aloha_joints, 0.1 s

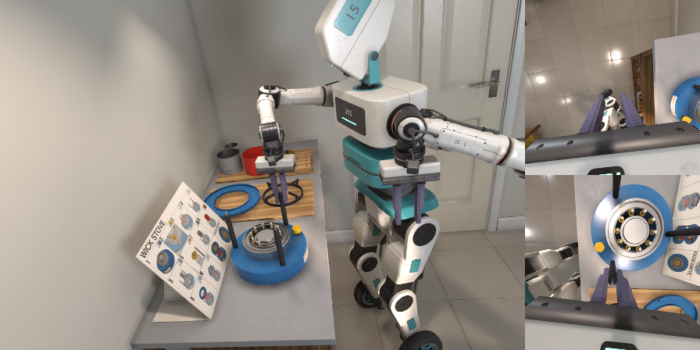R joints 103 7 -100 84 -77 83 -165, 446 28 180, 0 0 -100, 87 -49 0, 17. L joints 102 108 -73 135 108 -112 -83, 221 420 257, 0 0 -100, 92 -39 0, 37. Torso joints 401. Base. Camera 700 1055 829, -17 -87 -45, -94 28 -18
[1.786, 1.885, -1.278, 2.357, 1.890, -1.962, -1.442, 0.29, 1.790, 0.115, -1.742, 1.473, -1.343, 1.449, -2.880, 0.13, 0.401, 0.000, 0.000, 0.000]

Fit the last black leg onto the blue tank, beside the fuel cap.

[1.786, 1.887, -1.278, 2.356, 1.890, -1.962, -1.444, 0.29, 1.781, 0.115, -1.747, 1.473, -1.350, 1.442, -2.886, 0.06, 0.401, 0.000, 0.000, 0.000]
